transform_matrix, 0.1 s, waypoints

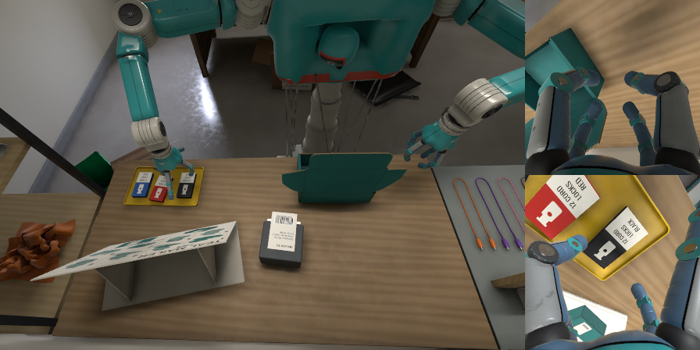R 384 -548 96, -1 0 -100, 3 100 0, 72, tips 0 -43 123, 94 0 110, 0 42 123, -94 0 111. L 407 186 172, 0 -21 -98, -26 94 -20, 40, tips 0 26 123, 27 0 123, 0 -27 123, -27 0 123. Base. Camera 839 -212 810, -52 -6 -85, 0 100 -7
right matrix: -1.000 0.028 -0.008 0.384 0.028 1.000 0.001 -0.548 0.008 0.000 -1.000 0.096; gripper: 0.072; thumb: 0.000 -0.043 0.123; index: 0.094 0.000 0.110; middle: 0.000 0.042 0.123; ring: -0.094 0.000 0.111
left matrix: -0.966 -0.259 -0.003 0.407 -0.253 0.945 -0.210 0.186 0.058 -0.202 -0.978 0.172; gripper: 0.040; thumb: 0.000 0.026 0.123; index: 0.027 0.000 0.123; middle: 0.000 -0.027 0.123; ring: -0.027 0.000 0.123
base: 0.000 0.000 0.000

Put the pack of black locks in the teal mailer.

right matrix: -1.000 0.028 -0.008 0.383 0.028 1.000 0.001 -0.547 0.008 0.001 -1.000 0.051; gripper: 0.053; thumb: 0.000 -0.032 0.121; index: 0.094 0.000 0.109; middle: 0.000 0.026 0.120; ring: -0.095 0.000 0.110
left matrix: -0.966 -0.259 -0.003 0.407 -0.253 0.945 -0.210 0.186 0.057 -0.202 -0.978 0.172; thumb: 0.000 0.027 0.123; ring: -0.026 0.000 0.123
